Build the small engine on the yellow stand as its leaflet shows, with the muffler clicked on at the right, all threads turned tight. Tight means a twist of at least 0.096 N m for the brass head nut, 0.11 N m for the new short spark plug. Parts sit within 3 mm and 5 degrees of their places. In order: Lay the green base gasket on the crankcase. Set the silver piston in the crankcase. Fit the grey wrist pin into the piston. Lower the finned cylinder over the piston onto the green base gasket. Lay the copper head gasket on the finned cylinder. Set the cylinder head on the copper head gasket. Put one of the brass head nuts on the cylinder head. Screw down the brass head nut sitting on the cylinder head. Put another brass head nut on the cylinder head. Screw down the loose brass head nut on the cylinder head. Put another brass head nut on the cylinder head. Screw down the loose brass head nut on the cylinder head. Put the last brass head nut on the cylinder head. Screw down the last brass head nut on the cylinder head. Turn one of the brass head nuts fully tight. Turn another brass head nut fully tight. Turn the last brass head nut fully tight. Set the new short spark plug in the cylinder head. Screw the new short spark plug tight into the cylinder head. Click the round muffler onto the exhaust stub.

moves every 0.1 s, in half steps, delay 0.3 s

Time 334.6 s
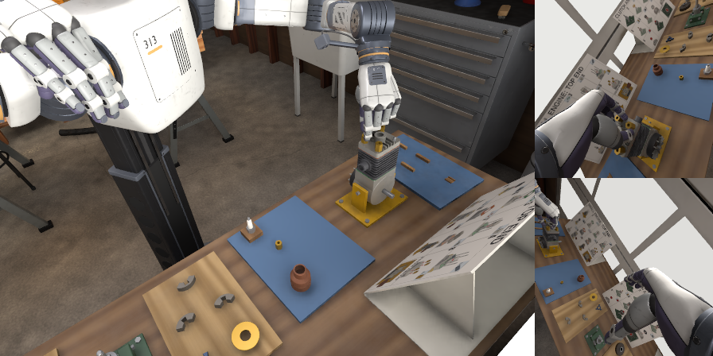C541 R440543341500600500591500458096t515488623i521606624m504606625r487607622l472604602e346533334 L542611406499600501475499597010t515471625i516436626m507456568r490460562l478460556e530581509

L500504500500394498500m500500502r500500502e506500440
L500504498500432500500m500500502r500500502l500500501
L500502498502474500500m500500502r500500502l500500501
Lm499500502
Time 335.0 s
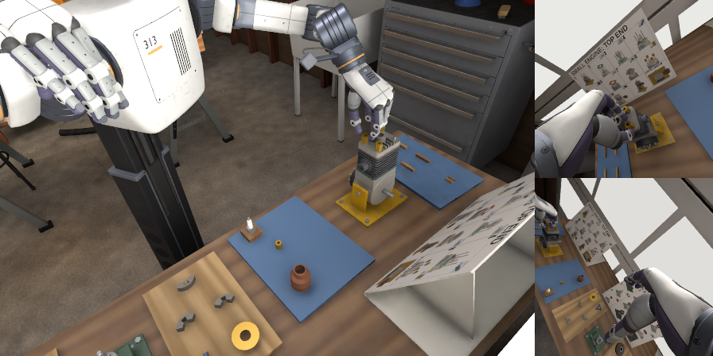C541 R440543342500600500591500458096t515488623i521606624m504606625r487607622l472604602e346533334 L542611406500600500420500560010t515471625i515436626m507456570r490460564l478460558e530585501

Lm499500502
Lm500500502
Lt500497500i500503500l501501501
L500502500t500493500i501507500
